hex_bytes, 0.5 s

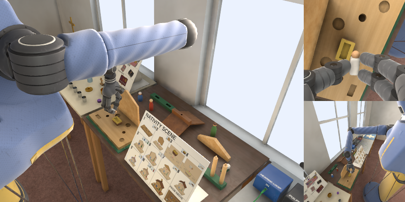R -230 898 1132, -1 100 -5, -58 -5 -82, 11, tips 0 -17 176, 15 18 178, -15 17 178. Base. Camera 1048, 0 60 80, 100 1 0

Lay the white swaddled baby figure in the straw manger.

7CF71AA997F17DBAEEFFF800800800800800800800800800800800800
